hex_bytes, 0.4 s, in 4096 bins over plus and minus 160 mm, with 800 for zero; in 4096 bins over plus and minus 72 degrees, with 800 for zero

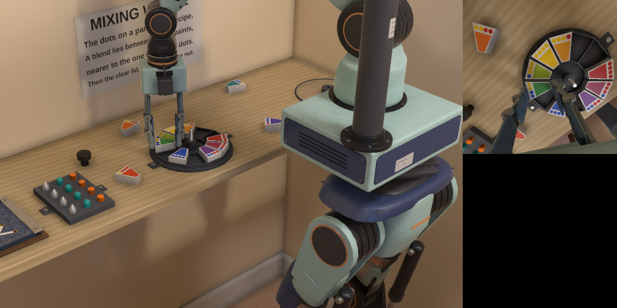R -145 817 1467, -1 100 0, 98 1 19, 46. Base. Camera 861, 0 51 86, 100 -1 0

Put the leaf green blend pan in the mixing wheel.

805802824800800800BA6800800800
